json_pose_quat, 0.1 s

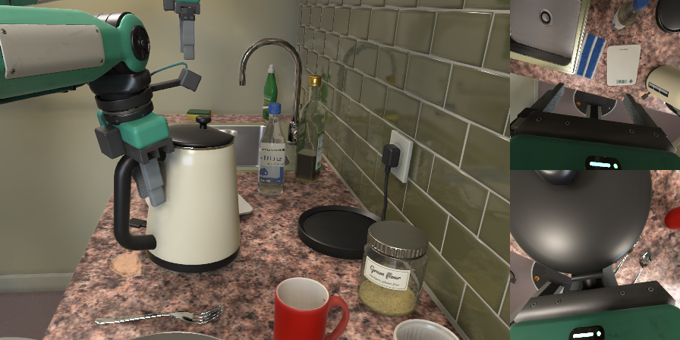R 490 -259 149, 17 11 -98, 49 -87 -1, 23. L 569 104 308, 0 0 -100, 0 -100 0, 110. Camera 509 -831 403, 21 91 -36, 98 -21 3
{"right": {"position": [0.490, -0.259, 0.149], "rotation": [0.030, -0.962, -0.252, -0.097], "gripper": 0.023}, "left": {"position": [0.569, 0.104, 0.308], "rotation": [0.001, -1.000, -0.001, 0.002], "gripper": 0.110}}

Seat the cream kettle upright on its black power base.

{"right": {"position": [0.533, -0.251, 0.178], "rotation": [0.033, -0.960, -0.251, -0.120], "gripper": 0.000}, "left": {"position": [0.568, 0.104, 0.308], "rotation": [0.000, -1.000, -0.001, 0.001]}}
